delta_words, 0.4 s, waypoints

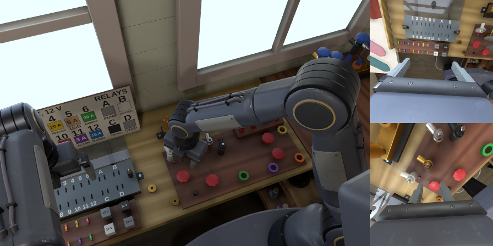R 8 803 372, 0 100 0, 87 0 -50, 44. L -252 606 225, 0 100 0, 94 0 35, 110. Base. Camera 884, 1 85 53, 100 -1 0

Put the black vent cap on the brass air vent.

R right 24 down 31 near 61 tipnear 1 ccw 38 L right 0 tipaway 0 B500500500
